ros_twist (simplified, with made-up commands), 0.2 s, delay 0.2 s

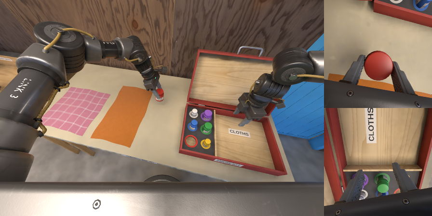R 423 -369 181, 0 0 -100, -100 0 0, 57. L 608 16 157, -8 -37 -93, -98 22 -1, 51. Base. Head 0 54. Camera 123 0 676, 59 0 -81, 0 -100 0

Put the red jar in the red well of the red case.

right_twist: {linear: {x: 0.000, y: 0.000, z: 0.000}, angular: {x: 0.00, y: 0.00, z: 0.00}}
right_gripper: {position: 0.057}
left_twist: {linear: {x: -0.191, y: -0.136, z: 0.005}, angular: {x: 0.00, y: 0.00, z: 0.00}}
left_gripper: {position: 0.041}
cmd_vel: {linear: {x: 0.000, y: 0.000}, angular: {z: 0.00}}
head: {pan: 0.00, tilt: 0.00}
